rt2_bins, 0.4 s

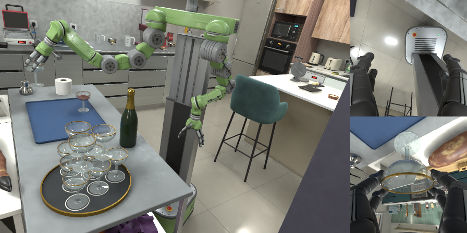R 596 -607 351, 33 -47 -82, 81 58 0, 81, tips 19 -51 147, 18 46 147, -18 47 147, -18 -49 147. L 133 186 5, 0 0 -100, 0 -100 0, 126, tips 18 74 147, 18 -74 147, -18 -74 147, -18 74 147. Base. Camera 1354 654 744, -82 -40 -42, -49 86 14

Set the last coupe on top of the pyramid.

0 156 199 141 127 127 149 121 128 128 128 128 128 128 128 128 128 128 128 128 128 128 128 128 128 128 0 128 128 128 128 128 128 128 128 128 128 128 128 128 128 128
